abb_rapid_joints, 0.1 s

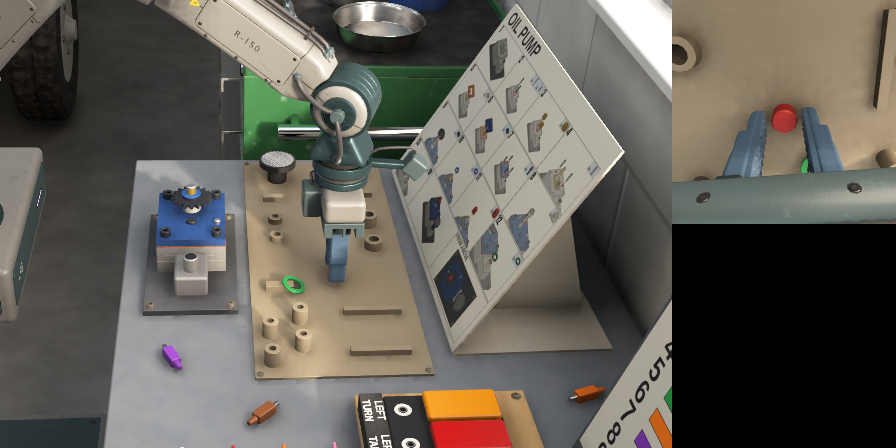R joints 28 36 7 85 -5 59 -20, 587 -230 20, 0 0 -100, 0 -100 0, 28. Torso joints 421. Base. Camera 431 -1311 766, 12 84 -53, 99 -11 5
MoveAbsJ [28.2,36.4,7.1,84.8,-5.2,59.1,-19.7], vmax, fine, tool0;
g_MoveTo 27.8;
Set_torso [421.1];
Set_base [0.0,0.0,0.0];

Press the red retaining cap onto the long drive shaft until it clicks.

MoveAbsJ [28.2,36.7,7.0,85.1,-5.2,58.5,-19.6], vmax, fine, tool0;
